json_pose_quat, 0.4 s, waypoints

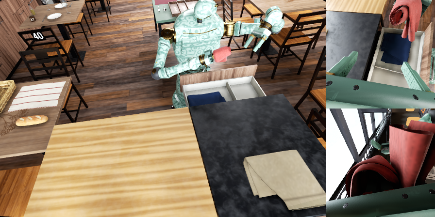R 519 77 1070, 22 89 41, -94 30 -15, 5. L 535 234 1090, 30 -59 -75, -95 -8 -31, 100. Base. Camera 1580 -350 1780, -68 0 -74, 10 99 -9
{"right": {"position": [0.519, 0.077, 1.070], "rotation": [0.702, -0.371, 0.399, 0.459], "gripper": 0.005}, "left": {"position": [0.535, 0.234, 1.090], "rotation": [0.106, 0.654, -0.669, 0.337], "gripper": 0.100}, "base": [0.000, 0.000, 0.000]}

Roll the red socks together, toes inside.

{"right": {"position": [0.518, 0.078, 1.072], "rotation": [0.621, -0.323, 0.452, 0.553]}}
